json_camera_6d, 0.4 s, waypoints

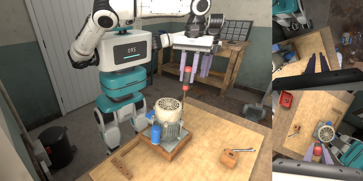R 206 -49 614, 2 87 49, -88 -21 42, 28. L 362 -86 807, 2 87 49, 81 -30 50, 18. Base. Camera 597, -2 -87 -49
{"right": {"position": [0.206, -0.049, 0.614], "rotation": [-0.466, 0.440, -0.768, -0.885, -0.210, 0.416], "gripper": 0.028}, "left": {"position": [0.362, -0.086, 0.807], "rotation": [-0.581, -0.386, 0.717, 0.813, -0.301, 0.498], "gripper": 0.018}, "base": [0.000, 0.000, 0.000]}

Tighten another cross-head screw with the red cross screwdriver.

{"right": {"position": [0.207, -0.049, 0.613], "rotation": [0.351, 0.446, -0.823, -0.936, 0.190, -0.296], "gripper": 0.000}, "left": {"position": [0.362, -0.087, 0.807], "rotation": [-0.581, -0.385, 0.717, 0.813, -0.301, 0.498], "gripper": 0.018}, "base": [0.000, 0.000, 0.000]}
